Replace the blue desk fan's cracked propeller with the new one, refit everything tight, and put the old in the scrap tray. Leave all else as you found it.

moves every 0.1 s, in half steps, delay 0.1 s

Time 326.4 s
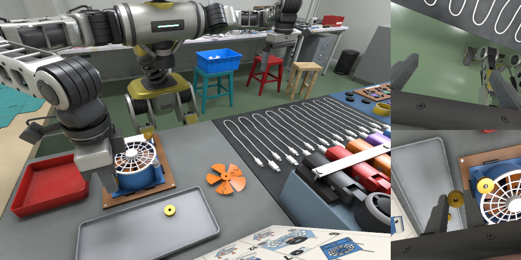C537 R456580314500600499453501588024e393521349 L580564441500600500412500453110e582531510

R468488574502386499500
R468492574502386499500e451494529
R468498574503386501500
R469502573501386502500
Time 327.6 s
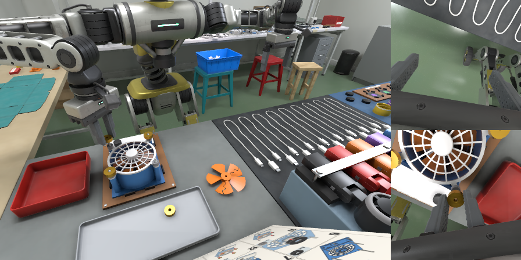C537 R442580347500600500457500410024e372523362 L580565441500600500412500453110e582530510

hold
R500504500
R502506499
R502514499
R500520500
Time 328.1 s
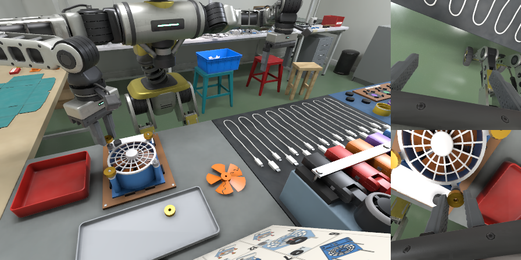C537 R442581347500600500457500410024e372523362 L580564441500600500412500453110e582530510

R498516501500510500500
R500508500500528500500
R500504500500566500500
R500504500500602500500
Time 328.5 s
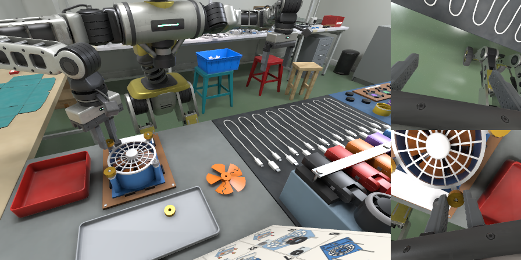C537 R442583347500600500449500414024e372524362 L580564441500600500412500453110e582530510

R500504500500618500500
R500504500500622500500e499498498
R500504500500622500500
R500504500500622500500
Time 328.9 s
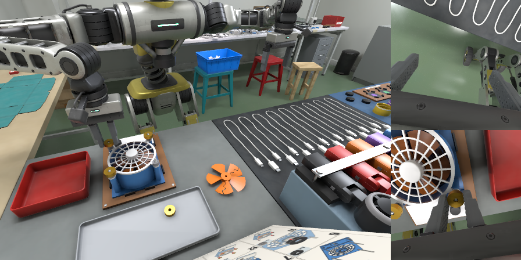C537 R442583347500600500401500488024e372524362 L580564441500600500412500453110e582530511

R500504500498624501500
R500504500498624501500
R500504500500622500500e502496499 Le501500502
R500504500500622500500
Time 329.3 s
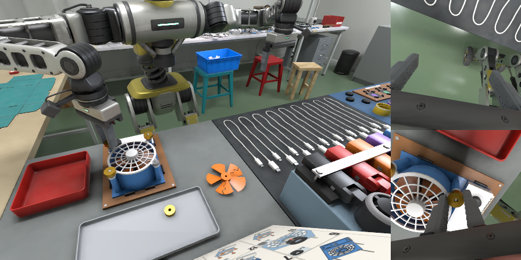C537 R442583347500600500421500562024e372524362 L580565441500600500412500453110e582530511

R500504500500622500500
R500504500500622500500
R498504501500624500500
R498504501500624500500
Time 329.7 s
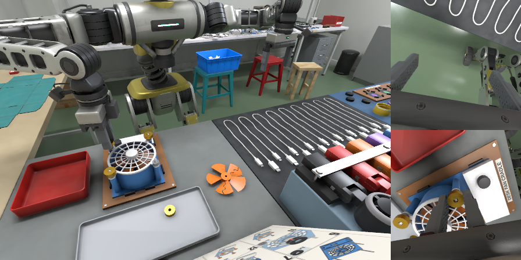C537 R442583347500600500499500600024e372524362 L580564441500600500412500453110e582530511

R498504501500622500500e501496497
R498504501500622500500
R498504501501624502500
R498504501501624502500
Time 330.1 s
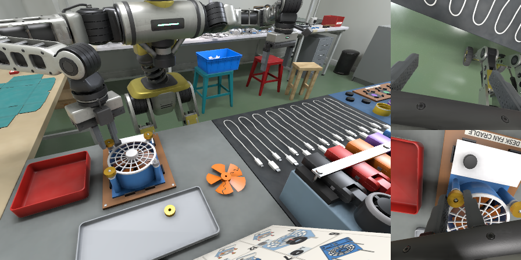C537 R442583347501600500577500563024e372524362 L580564441500600500412500453110e582529511

R498504501499622503500
R498504501499622503500e501498497
R498504501500622500500 Le501506497
R498504501500622500500
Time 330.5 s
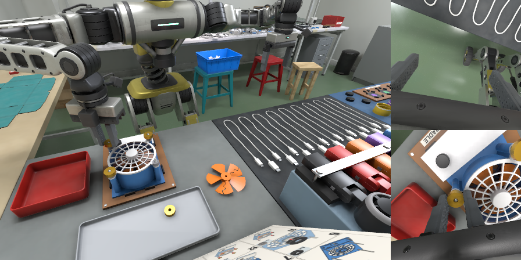C537 R442583347500600500598500479024e372524362 L580564441500600500412500453110e582529511

R498504501501622502500e501500497
R498504501501616502500
R498502501500574500500
R498502501500528500500
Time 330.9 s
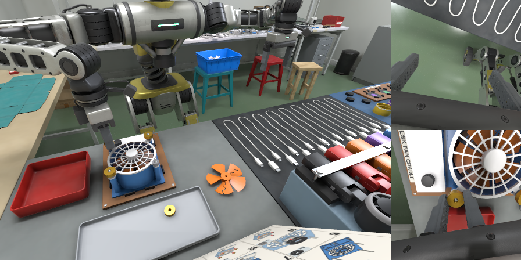C537 R442583347500600500546500411024e372524362 L580564441500600500412500453110e582530511

hold
hold
R500502500501488502515
R500500500501470502507
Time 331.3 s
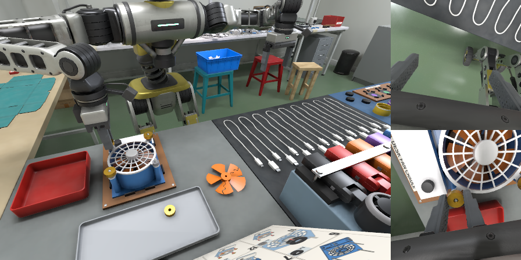C537 R442583347500600500535500406024e372524362 L580564441500600500412500453110e582530511

R500498500500434500500
R500498500500398500500
R500498500500382500500e500494500 Le501500502
R500500500500380500500
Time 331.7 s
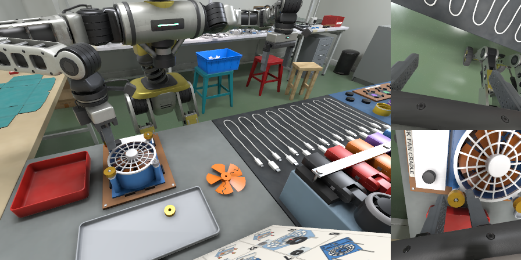C537 R442583347500600500573500432031e372525362 L580564441500600500412500453110e582530511

R500500500502378499500
R500500500502378499500
R500500500502378499500
R500500500500378500500e499496498
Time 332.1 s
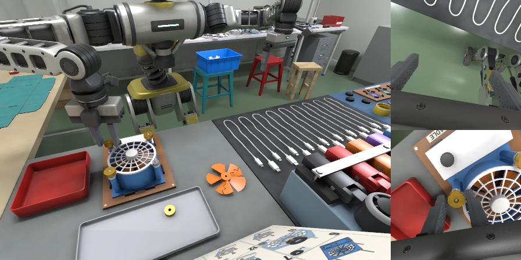C537 R442583347500600500599500514031e372524362 L580564441500600500412500453110e582530511

R500500500500378500500
R500500500500378500500
R500502500502380499500
R500500500502380499500
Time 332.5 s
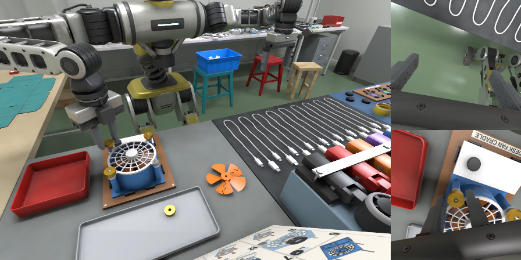C537 R442583347499600500551500586031e372524362 L580564441500600500412500453110e582529511

R500500500502378499500e498494501 Le501500502
R500500500500378500500
R500500500500378500500
R500500500502378499500
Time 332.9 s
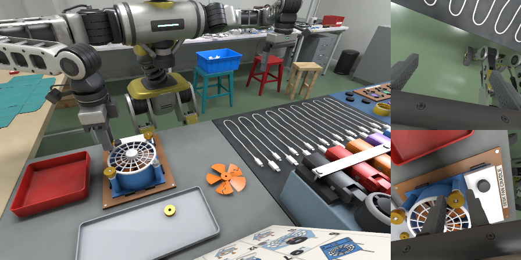C537 R442583347500600500454500589031e372524362 L580564441500600500412500453110e582529511

R500500500502378499500
R500500500500380500500e499498498
R500500500500380500500 Le500508496
R500500500502378499500
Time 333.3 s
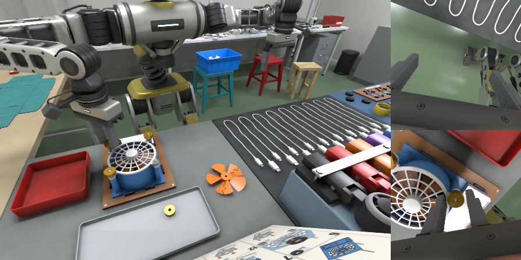C537 R442583347500600500405500531031e372524362 L580564441500600500412500453110e582529511

R500500500502378499500
R500500500500378500500e501496497
R500500500500378500500
R500500500500386500500
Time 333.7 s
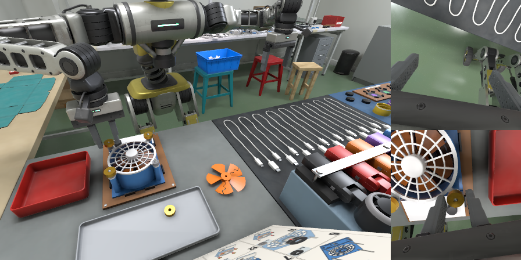C537 R442583347500600500417500445031e372524362 L580564441500600500412500453110e582530510

R500500500500428500500
R500500500
R500500500500496500500
hold
